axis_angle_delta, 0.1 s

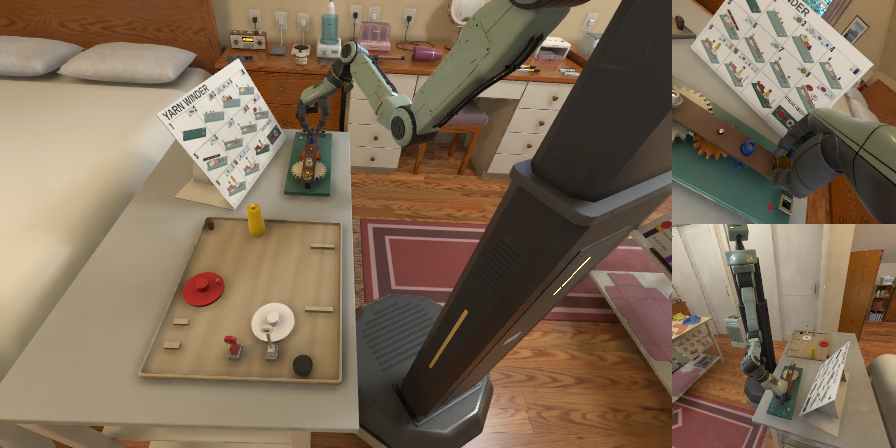R 670 106 79, -1 0 -100, 49 87 -1, 17, tips 19 39 148, 31 73 149, 7 78 149, -13 49 76. Base. Camera -282 526 630, 62 -35 -70, -45 -89 5

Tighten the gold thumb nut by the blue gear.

position: 0.1 0.1 0.1; rotation: 0.01 -0.03 -1.00 17.8; gripper: 0.2; thumb: 0.3 2.7 -1.1; index: -0.3 -1.5 -0.5; middle: 0.0 -1.4 -0.5; ring: 0.0 0.0 -0.2
base: 0.0 0.0 0.0
